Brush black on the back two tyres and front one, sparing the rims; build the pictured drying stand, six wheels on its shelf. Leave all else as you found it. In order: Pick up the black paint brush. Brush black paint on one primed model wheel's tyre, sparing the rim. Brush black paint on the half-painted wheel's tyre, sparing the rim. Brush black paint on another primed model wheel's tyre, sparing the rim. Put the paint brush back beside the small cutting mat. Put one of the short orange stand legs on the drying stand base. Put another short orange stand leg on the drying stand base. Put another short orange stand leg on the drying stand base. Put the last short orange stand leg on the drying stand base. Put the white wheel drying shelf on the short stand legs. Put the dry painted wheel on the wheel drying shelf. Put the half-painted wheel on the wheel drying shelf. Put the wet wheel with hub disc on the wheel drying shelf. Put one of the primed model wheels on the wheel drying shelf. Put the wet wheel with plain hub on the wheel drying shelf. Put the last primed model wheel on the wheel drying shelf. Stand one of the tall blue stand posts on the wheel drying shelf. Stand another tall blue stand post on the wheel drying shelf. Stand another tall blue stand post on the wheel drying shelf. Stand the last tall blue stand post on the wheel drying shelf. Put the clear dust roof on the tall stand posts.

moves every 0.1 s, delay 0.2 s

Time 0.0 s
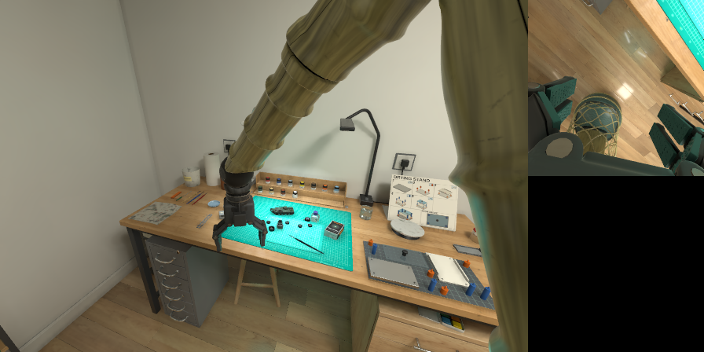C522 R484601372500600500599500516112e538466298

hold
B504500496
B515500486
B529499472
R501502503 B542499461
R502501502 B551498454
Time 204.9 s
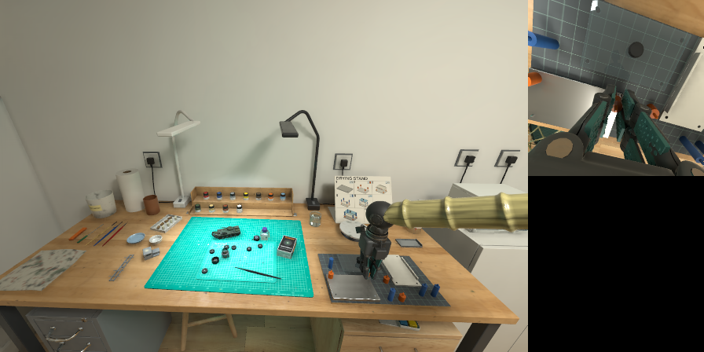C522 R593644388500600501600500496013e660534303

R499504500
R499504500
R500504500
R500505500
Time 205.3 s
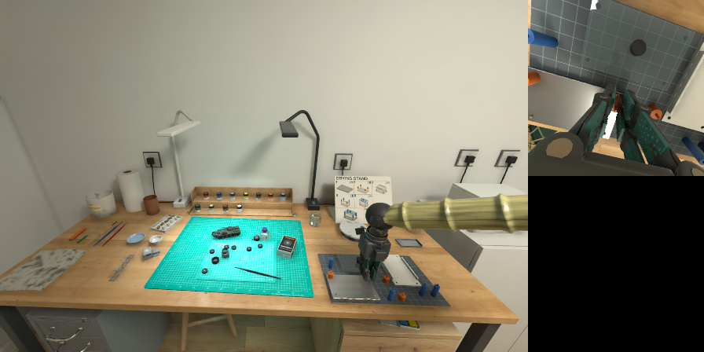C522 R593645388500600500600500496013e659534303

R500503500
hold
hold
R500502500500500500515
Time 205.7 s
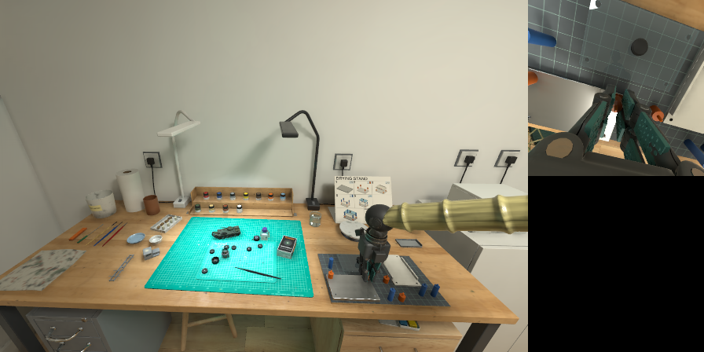C522 R593646388500600500600500496013e659535304

hold
hold
hold
hold
hold
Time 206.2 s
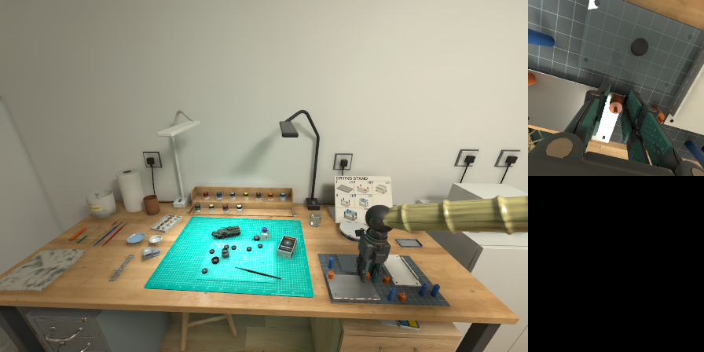C522 R593647388500600500600500496029e659535304

hold
R499489500e502500496
R500477500e503497492
R502469499500498500500e504495488
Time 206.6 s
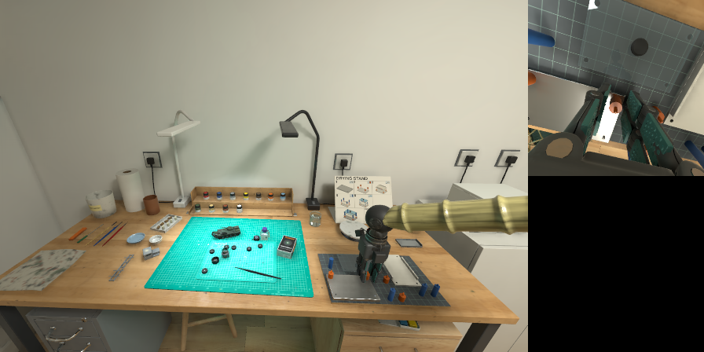C522 R593647388500600500600500496029e659535304

R505469499499496500500e507498486
R514482498499492500500e510505485
R522498498500487500500e513512485
R526509497500485500500e515518485
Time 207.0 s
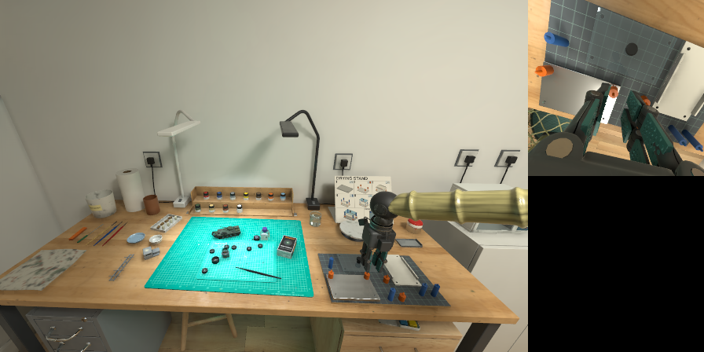C522 R596634388500600500600500501029e662534298

R526512497499485500500e514520487
R522512497499487500500
R517510497500489499500
R509505498500493499500
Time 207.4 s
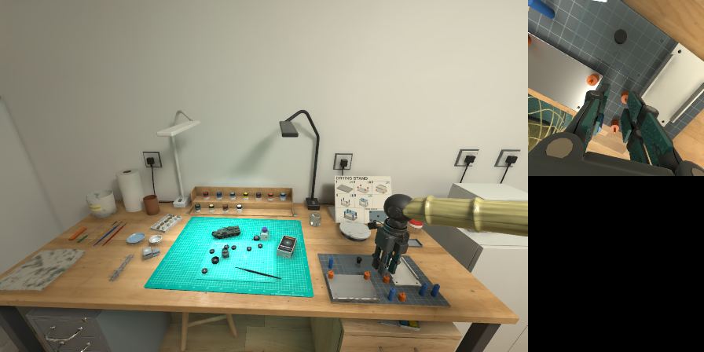C522 R607638387499600500597501523029e668541292

hold
R500500500
hold
R499499500500499500500
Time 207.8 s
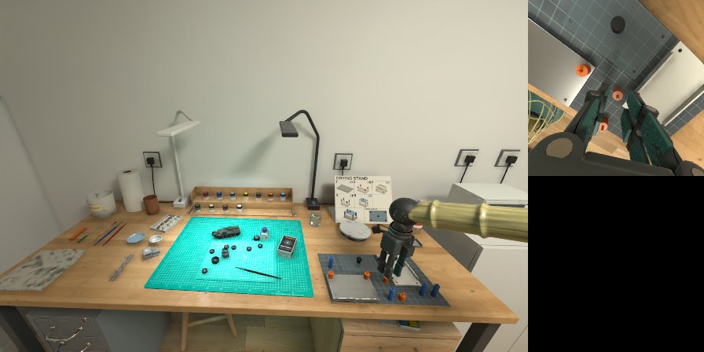C522 R610640386500600500595500531029e670545289

R498499500500493500500
R498499500500486500500
R498499501500479500500e501504501
R497499501500474500500
